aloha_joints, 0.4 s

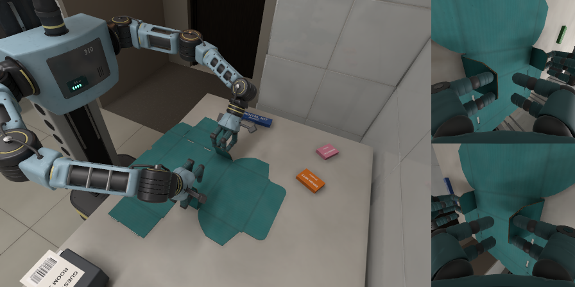R joints 85 27 -92 53 -53 68 -73, 614 -82 68, 0 65 -76, 0 -76 -65, 25, tips 19 -20 109, 19 22 111, -19 21 112, -19 -19 109. L joints 87 24 -96 50 -48 68 -75, 615 75 68, -1 -65 -76, 0 -76 65, 25, tips 19 20 109, 19 -21 111, -19 -20 111, -19 20 109. Torso joints 584. Base. Camera 865 -425 684, -33 61 -72, 86 50 4
[1.519, 0.427, -1.677, 0.880, -0.845, 1.192, -1.307, 0.22, 0.019, 0.020, 0.109, 0.019, -0.021, 0.111, -0.019, -0.020, 0.111, -0.019, 0.020, 0.109, 1.484, 0.465, -1.599, 0.923, -0.922, 1.194, -1.271, 0.22, 0.019, -0.020, 0.109, 0.019, 0.022, 0.111, -0.019, 0.021, 0.112, -0.019, -0.019, 0.109, 0.584, 0.000, 0.000, 0.000]

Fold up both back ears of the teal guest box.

[1.418, 0.347, -1.635, 0.817, -0.812, 1.111, -1.370, 0.21, 0.019, 0.020, 0.109, 0.019, -0.020, 0.109, -0.019, -0.025, 0.111, -0.019, 0.020, 0.109, 1.386, 0.378, -1.567, 0.848, -0.873, 1.111, -1.336, 0.22, 0.019, -0.020, 0.109, 0.019, 0.021, 0.109, -0.019, 0.020, 0.109, -0.019, -0.019, 0.109, 0.584, 0.000, 0.000, 0.000]
